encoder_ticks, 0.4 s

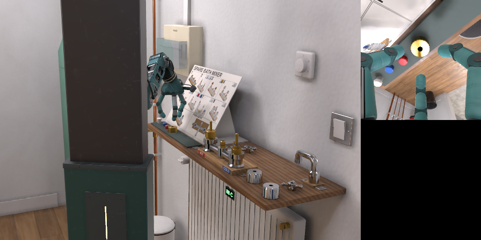R joints 6 19 99 -22 -85 -149, 522 -91 1030, 0 0 -100, -75 66 0, 60, tips 0 -38 152, 33 19 152, -33 19 152. Torso joints 843. Base. Camera -1248 -334 1458, 96 11 -24, 12 -99 0
2121,2265,3180,1800,1086,348,60,0,-38,152,33,19,152,-33,19,152,843,0,0,2048

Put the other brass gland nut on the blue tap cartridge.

2124,2251,3131,1798,1145,370,50,0,-36,152,31,18,152,-31,18,152,843,0,0,2048
